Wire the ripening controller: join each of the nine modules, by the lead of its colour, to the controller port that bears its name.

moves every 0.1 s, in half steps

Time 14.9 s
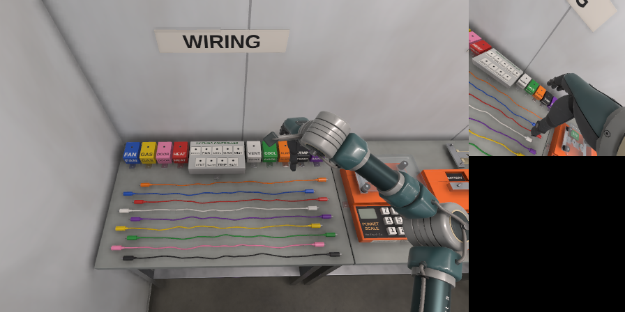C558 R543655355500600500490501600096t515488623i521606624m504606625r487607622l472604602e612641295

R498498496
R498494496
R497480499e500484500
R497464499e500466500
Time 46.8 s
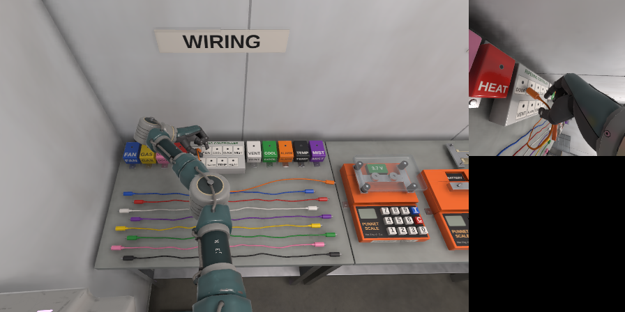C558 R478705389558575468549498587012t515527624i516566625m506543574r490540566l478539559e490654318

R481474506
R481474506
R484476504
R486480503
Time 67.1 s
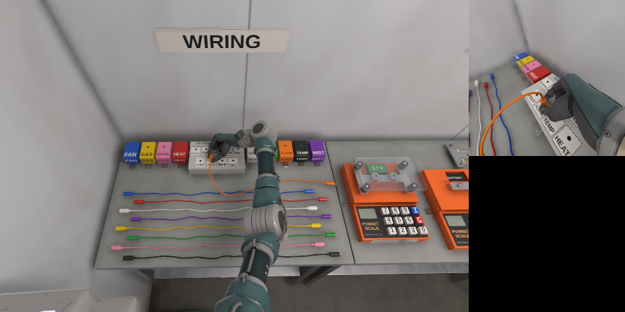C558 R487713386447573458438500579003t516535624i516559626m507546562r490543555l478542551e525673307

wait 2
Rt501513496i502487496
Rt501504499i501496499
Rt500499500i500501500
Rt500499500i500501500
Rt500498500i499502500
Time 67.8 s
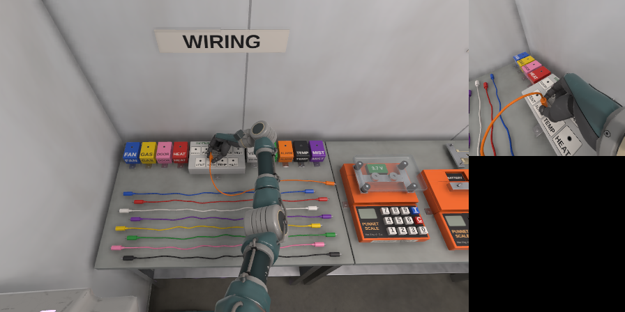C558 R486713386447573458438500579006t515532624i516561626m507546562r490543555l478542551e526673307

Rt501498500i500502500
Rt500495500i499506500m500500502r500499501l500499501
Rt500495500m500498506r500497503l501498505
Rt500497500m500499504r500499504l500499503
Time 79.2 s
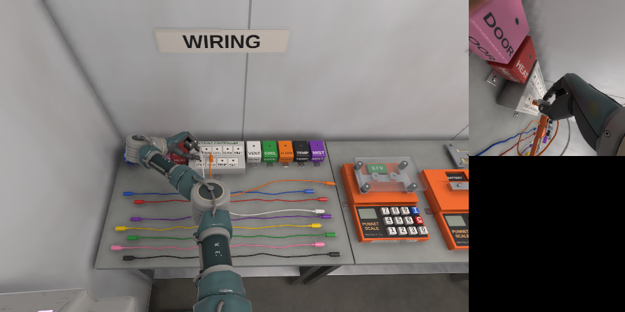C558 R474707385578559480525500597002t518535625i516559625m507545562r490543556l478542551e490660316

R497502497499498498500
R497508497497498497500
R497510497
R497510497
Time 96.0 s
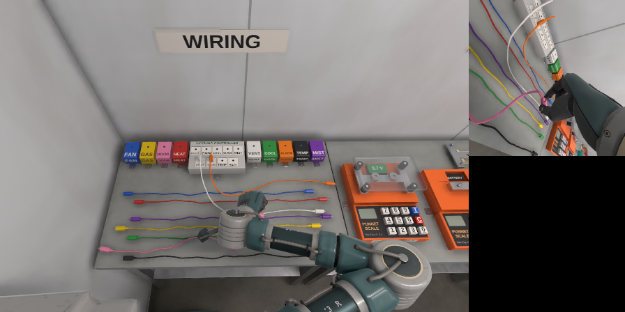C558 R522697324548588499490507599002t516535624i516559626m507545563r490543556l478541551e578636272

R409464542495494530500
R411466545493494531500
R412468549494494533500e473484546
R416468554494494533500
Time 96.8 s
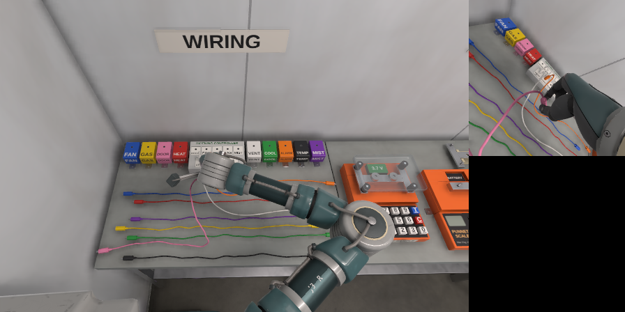C558 R487686349503600491477509597002t516535624i516559626m507545563r490543556l478541551e566633291

R447490576494494537500t502524490i504476489
R453494580495494536500t503527488i504473487
R461502583495492535500t505530486i502470484e472522527
R467508587493492535500t508533484i506468483e468524528
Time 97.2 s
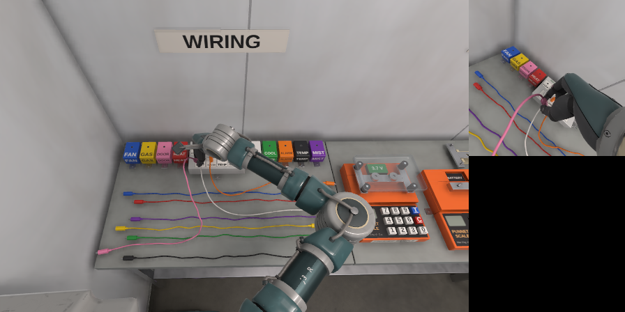C558 R477684366478596486469507595001t513535624i516558626m507545563r490543556l478541551e561637297

R473516591494494537500e463532530
R480528593493494535500
R486538592495494535500
R493550587494494533500
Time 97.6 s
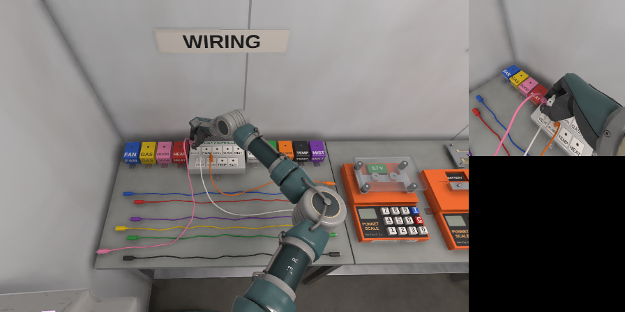C558 R472689386455587479463503593001t515535624i516558626m507545563r490543556l478541551e551645304

R497560577495494530500
R498566557496496521500
R500566537499498513500
R499552520
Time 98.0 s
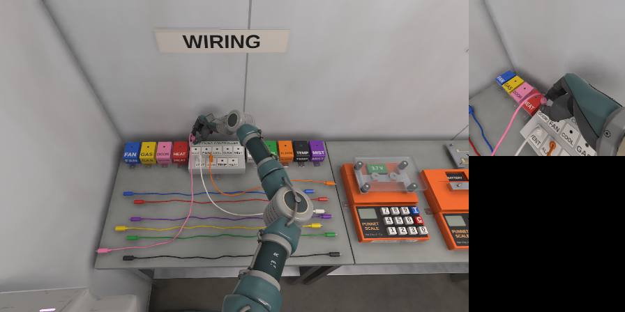C558 R471702397443578475460500592001t515535624i516558626m507545563r490543556l478541551e537657310

R501538508
R500518500
Rt506525489i505475489m500500499l500501500
Rt505517494i503483494r499501499l500501499
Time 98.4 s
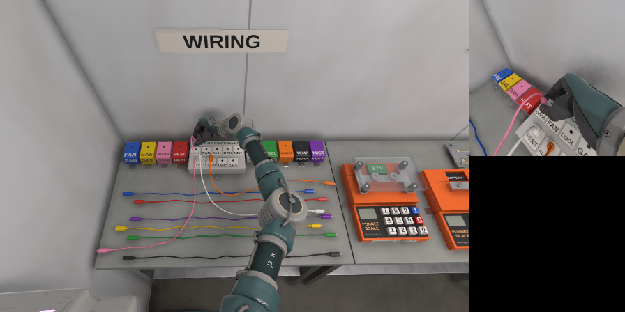C558 R471705398443579476461500592002t516535624i516558626m507545562r490543556l478542551e534660310

Rt504516495i503485495
Rt502516494i503484494
Rt501516495l501500501
hold
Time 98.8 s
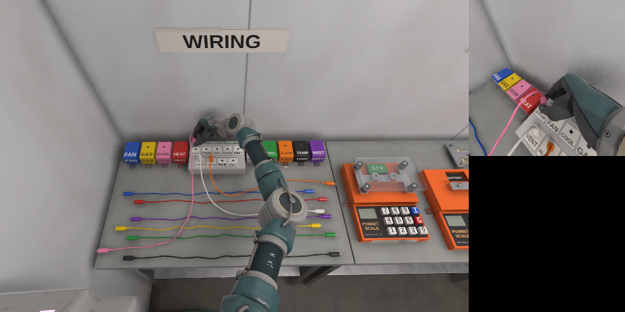C558 R471705398443579476461500592002t517535624i516559626m507545562r490544555l478542550e534660310

R497498497
hold
hold
hold
R499506498503500501500
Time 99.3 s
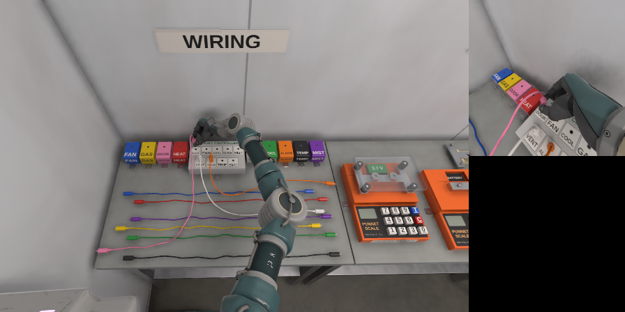C558 R471705398443579476461500592002t517535625i516559626m507545562r489544555l478542551e534660310

R499514498503500503500
R499520498503500503500
R497518499503500503500
R497514499
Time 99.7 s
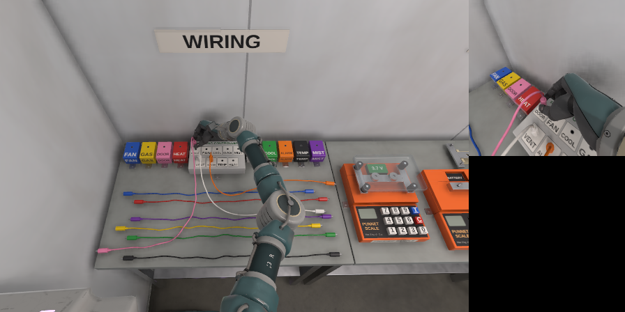C558 R471709399442578478461497592002t517535625i516559626m507545562r489544555l478542551e533662310

R498510496
R498508496
R498510496t500516494m500500501r500499500
R498506496
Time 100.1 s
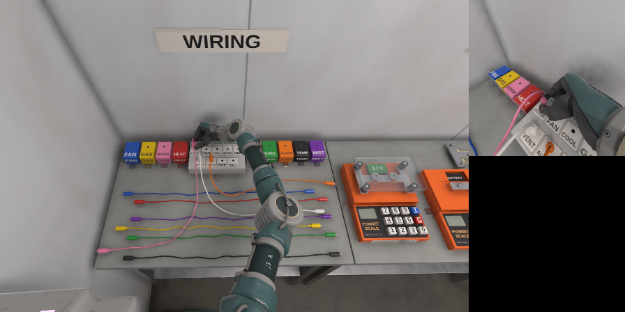C558 R471711399442578478461496592002t517535625i516559626m507545562r490544555l478542551e532664309

hold
hold
hold
hold
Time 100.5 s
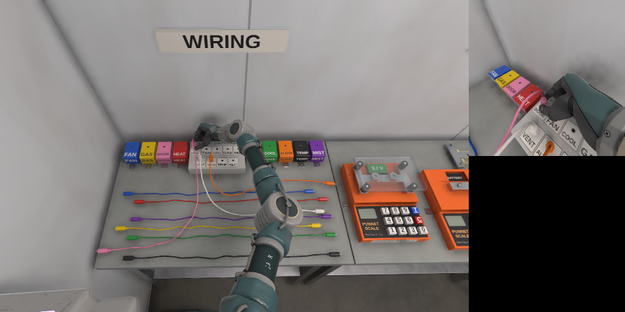C558 R471712398442578478461496592002t517535624i516559626m507545563r490543556l478542551e532664309

R498504496t501518494i503482493
R498508494t501521492i503479491
R498510494t501524490i503476489
R498512494t502527488i505473487
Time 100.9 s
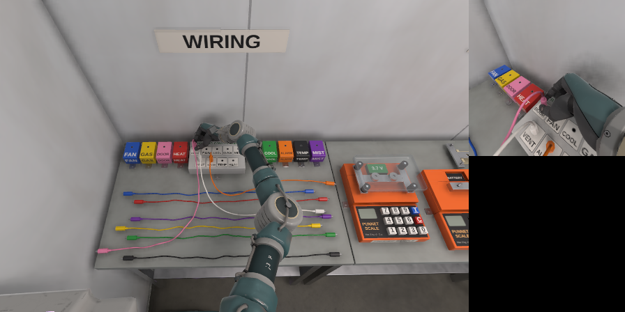C558 R471712398441578478461496592002t517535624i516558626m507545563r490543556l478542551e532664309

R500516494t502530486i506470485
R498518494t503533485i506467483
R499520492
R499522492t502532485
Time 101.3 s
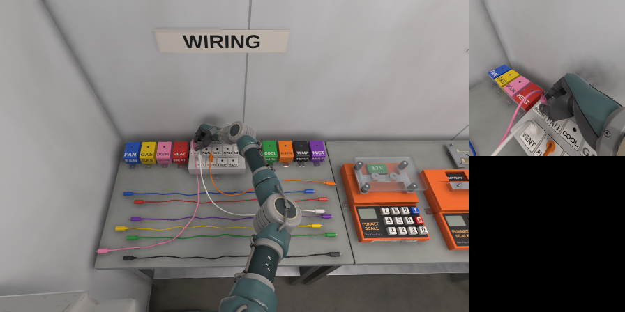C558 R471713398441578479461496592001t517536624i516559626m507545563r490543556l478542551e531665309

hold
hold
R499514492
hold
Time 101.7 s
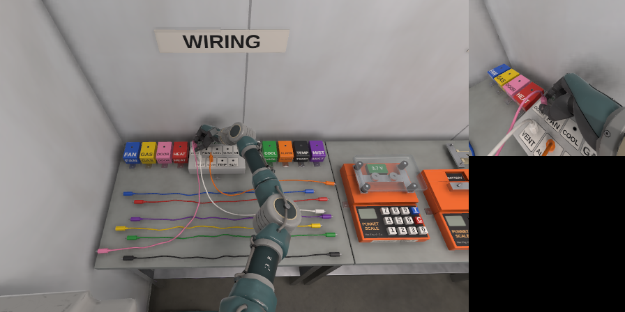C558 R471714398441578479461495592001t517536624i516559626m507545563r490543556l478542551e531665309

hold
hold
R499518492
R499520492
R499514492e499498503
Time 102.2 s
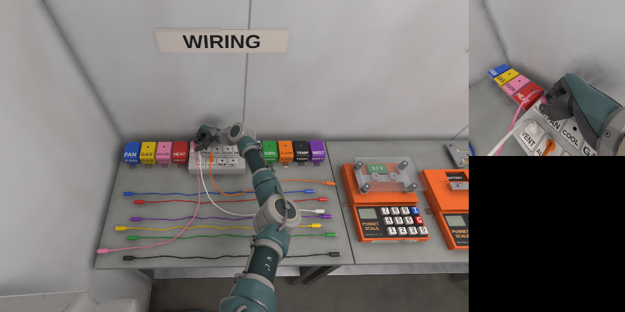C558 R471714398441578479461495592001t517536624i516559626m507545563r490543556l478542551e531665309

R498508494
R497500497t501531485i507466482
R497494499
R497494499
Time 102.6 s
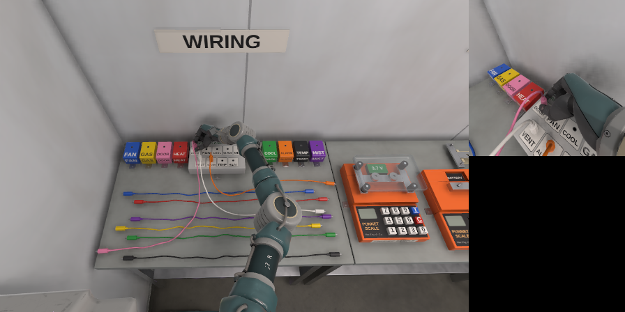C558 R471714398441578478461496592001t516536624i516559626m507545563r490543556l478542551e532664309

hold
hold
Rt500517494i503482493
Rt501500500i500499500
Rt500499500i500501500
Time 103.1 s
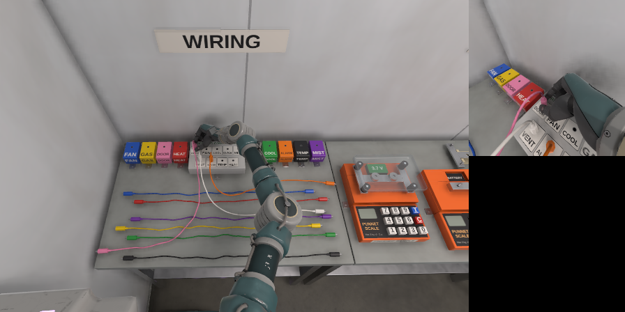C558 R471713398442578478461497592003t516534625i516559626m507545563r490543556l478542551e532664309

Rt500499500i500501500
Rt500499499i500502499
Rt500498499i499502499
Rt500494499i499507499m500498503r500499504l501498502
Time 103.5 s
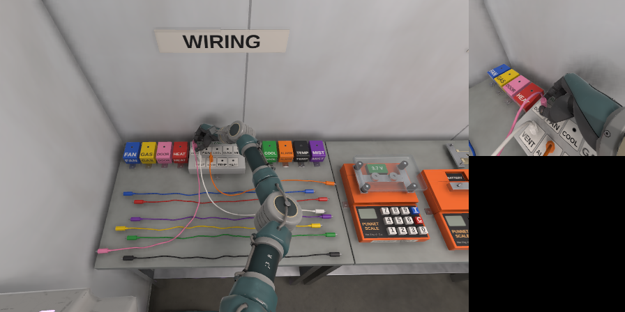C558 R471713398442578478461496592007t516531624i515562625m507545563r490543556l478542551e532664309

Ri500505500m500499503l500499502
Rt500497500m500499507r500498507l500499504
Rt499499501m500500505l500499503
Rr500501503l501497504
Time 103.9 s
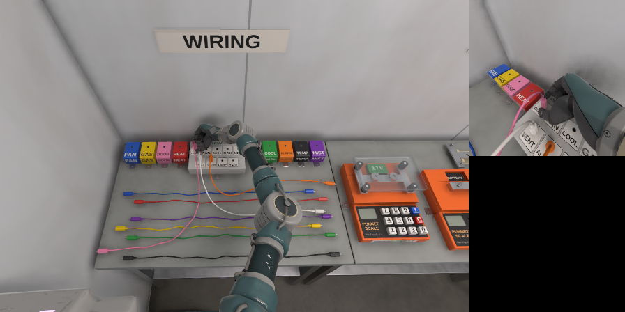C558 R471713398442578478461497592013t515527624i515567625m507544570r490541563l478540555e532664310

Rm500500502r500500502l501498503
Rt500501500m499500502r500500502l501500504
Rm499500502l500500502
R506488498m500500502r500499501l500500501
R518470501m500500502r500499501
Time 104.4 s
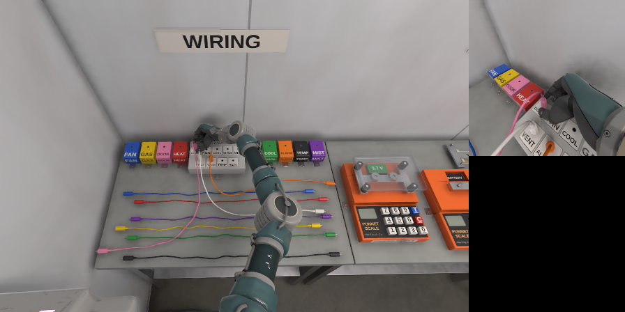C558 R471713398442578478461497592013t515527625i516567625m506543572r490541565l478539559e532664309

R532450498502500495500m500500502
R538434487503502486500
R540428471505506474500
R540434455506508467500
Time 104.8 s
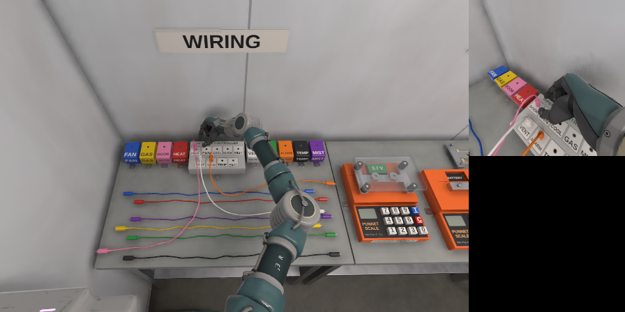C558 R479701396449584480462499593013t515527624i516567625m506543574r490540566l478539559e543656307

R541442442508508462500e575428472
R543450435508508462500e571430462
R545456432506508463500e558440463
R550464432505508464500e551454460
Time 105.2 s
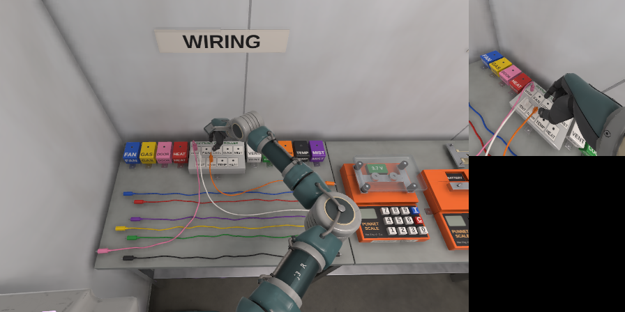C558 R490691384472595488468503595013t515527624i516567625m506543574r490540566l478539559e558641299

R554470432506508463500e544462460
R557478433506508463500e540470460
R560484436506508461500e534474462
R564490439506508461500
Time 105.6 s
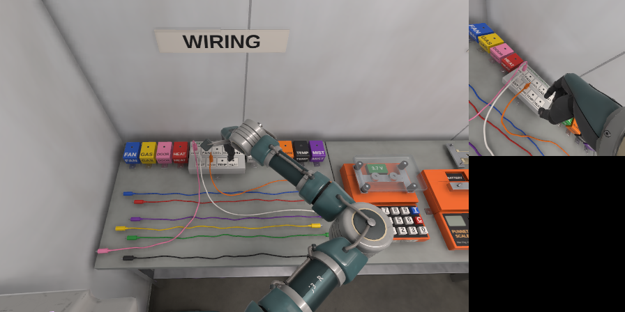C558 R503686370498600494476506597013t515527624i516567625m506543574r490540566l478539559e567634290

R565494443506508463500
R566502445506508463500
R568508450506508461500
R568514455506508461500
